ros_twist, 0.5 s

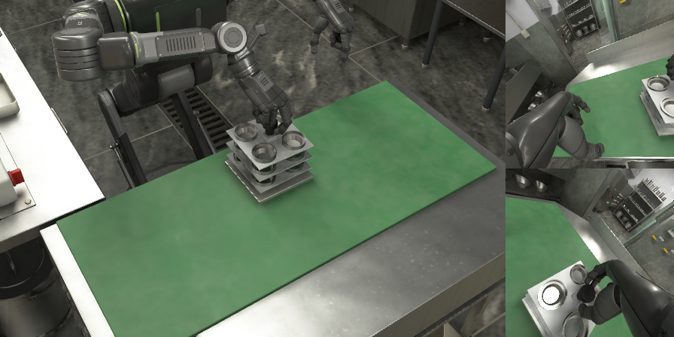R 488 14 176, 0 -1 -100, 92 39 -1, 38, tips 14 20 124, 24 72 125, 7 73 126, -10 41 61, -22 40 55. L 399 245 222, 7 -19 -98, -94 -34 0, 44, tips 15 -6 124, 15 -87 125, 6 -43 74, -10 -40 66, -21 -38 59. Base. Camera 1326 -574 1079, -58 38 -72, 54 84 1

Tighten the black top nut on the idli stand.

right_twist: {linear: {x: 0.000, y: 0.000, z: -0.001}, angular: {x: 0.00, y: 0.00, z: 0.73}}
right_gripper: {position: 0.015}
right_thumb: {thumb_x: 0.002, thumb_y: 0.022, thumb_z: -0.006}
right_index: {index_x: -0.002, index_y: -0.006, index_z: -0.002}
right_middle: {middle_x: -0.001, middle_y: -0.010, middle_z: -0.004}
right_ring: {ring_x: 0.000, ring_y: -0.001, ring_z: -0.005}
right_little: {little_x: -0.001, little_y: -0.001, little_z: -0.003}
left_twist: {linear: {x: 0.000, y: 0.000, z: 0.000}, angular: {x: 0.00, y: 0.00, z: 0.00}}
left_gripper: {position: 0.044}
left_thumb: {thumb_x: 0.000, thumb_y: 0.000, thumb_z: 0.000}
left_index: {index_x: 0.000, index_y: 0.000, index_z: 0.000}
left_middle: {middle_x: 0.000, middle_y: 0.000, middle_z: 0.000}
left_ring: {ring_x: 0.000, ring_y: 0.000, ring_z: 0.000}
left_little: {little_x: 0.000, little_y: 0.000, little_z: 0.000}
cmd_vel: {linear: {x: 0.000, y: 0.000}, angular: {z: 0.000}}
